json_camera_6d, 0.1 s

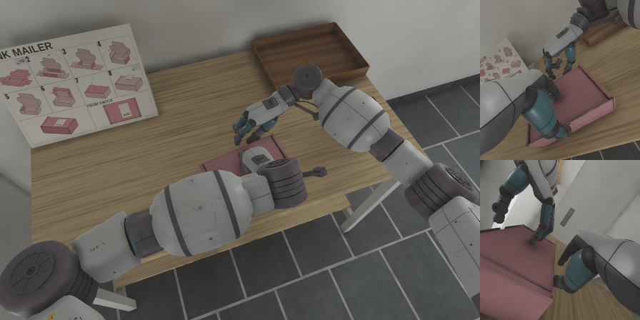R 14 -63 940, -46 62 64, -77 8 -64, 14, tips 22 34 153, 23 82 154, 9 54 93. L 51 55 848, -1 49 87, 44 78 -43, 73, tips 21 -12 153, 30 -106 154, 6 -104 155. Base. Camera 1658, 1 -50 -87
{"right": {"position": [0.014, -0.063, 0.940], "rotation": [0.441, 0.783, -0.437, -0.768, 0.077, -0.636], "gripper": 0.014, "thumb": [0.022, 0.034, 0.153], "index": [0.023, 0.082, 0.154], "middle": [0.009, 0.054, 0.093]}, "left": {"position": [0.051, 0.055, 0.848], "rotation": [0.897, -0.380, 0.226, 0.442, 0.785, -0.435], "gripper": 0.073, "thumb": [0.021, -0.012, 0.153], "index": [0.030, -0.106, 0.154], "middle": [0.006, -0.104, 0.155]}, "base": [0.000, 0.000, 0.000]}

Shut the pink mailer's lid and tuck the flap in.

{"right": {"position": [0.023, -0.091, 0.924], "rotation": [0.435, 0.787, -0.437, -0.776, 0.081, -0.626], "gripper": 0.014, "thumb": [0.022, 0.034, 0.153], "index": [0.023, 0.083, 0.154], "middle": [0.009, 0.054, 0.094]}, "left": {"position": [0.048, 0.043, 0.829], "rotation": [0.915, -0.346, 0.207, 0.403, 0.794, -0.455], "gripper": 0.064, "thumb": [0.021, -0.018, 0.153], "index": [0.030, -0.098, 0.154], "middle": [0.006, -0.099, 0.155]}, "base": [0.000, 0.000, 0.000]}
